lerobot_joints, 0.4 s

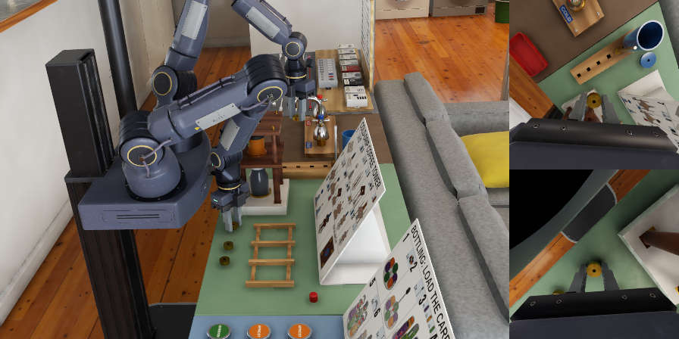R joints -10 68 14 134 -113 36 -7, 242 -64 16, 0 1 -100, 61 79 0, 27. L joints -24 27 -27 108 -11 48 60, 432 220 228, 0 0 -100, 80 -60 0, 27. Torso joints 585. Base. Camera 474 -1479 933, -10 88 -46, 99 7 -7
{"right_j1.pos": -9.8, "right_j2.pos": 68.1, "right_j3.pos": 14.3, "right_j4.pos": 134.2, "right_j5.pos": -113.3, "right_j6.pos": 35.5, "right_j7.pos": -6.7, "right_grip.pos": 24, "left_j1.pos": -23.8, "left_j2.pos": 26.9, "left_j3.pos": -26.9, "left_j4.pos": 108.1, "left_j5.pos": -11.3, "left_j6.pos": 47.9, "left_j7.pos": 59.9, "left_grip.pos": 25, "t1.pos": 585.5, "forward.pos": 0.0, "left.pos": 0.0, "turn_left.pos": 0.0}

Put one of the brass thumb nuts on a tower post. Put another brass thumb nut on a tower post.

{"right_j1.pos": -9.7, "right_j2.pos": 68.1, "right_j3.pos": 14.3, "right_j4.pos": 134.2, "right_j5.pos": -113.3, "right_j6.pos": 35.5, "right_j7.pos": -6.7, "right_grip.pos": 15, "left_j1.pos": -43.5, "left_j2.pos": 17.2, "left_j3.pos": -37.5, "left_j4.pos": 110.4, "left_j5.pos": -11.5, "left_j6.pos": 59.1, "left_j7.pos": 108.6, "left_grip.pos": 15, "t1.pos": 585.5, "forward.pos": 0.0, "left.pos": 0.2, "turn_left.pos": 0.0}
